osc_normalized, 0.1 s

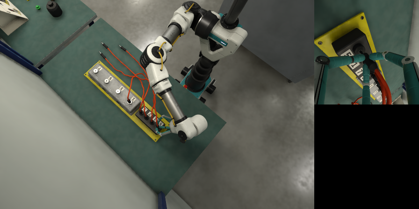R 613 18 115, 30 -51 -81, 40 -70 59, 12, tips 0 -10 198, 12 6 198, -12 6 198. Camera 717 91 1141, -19 -15 -97, -61 79 0

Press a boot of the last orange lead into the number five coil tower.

[0.000, 0.000, 0.000, 0.000, 0.000, 0.000, 0.83, 0.000, 0.000, 0.000, 0.000, 0.000, 0.000, 0.007, 0.001, -0.006]
